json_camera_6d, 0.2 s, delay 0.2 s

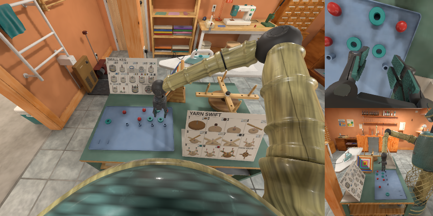R -14 38 844, 1 64 77, 99 7 -8, 54. Base. Head 3 50. Camera 1564, 0 -64 -77
{"arm": {"position": [-0.014, 0.038, 0.844], "rotation": [0.102, -0.762, 0.640, 0.995, 0.070, -0.075], "gripper": 0.054}, "base": [0.000, 0.000, 0.000], "head": [0.057, 0.875]}

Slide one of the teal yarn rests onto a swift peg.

{"arm": {"position": [-0.013, 0.057, 0.867], "rotation": [0.102, -0.764, 0.637, 0.995, 0.074, -0.072], "gripper": 0.054}, "base": [0.000, 0.000, 0.000], "head": [0.058, 0.875]}
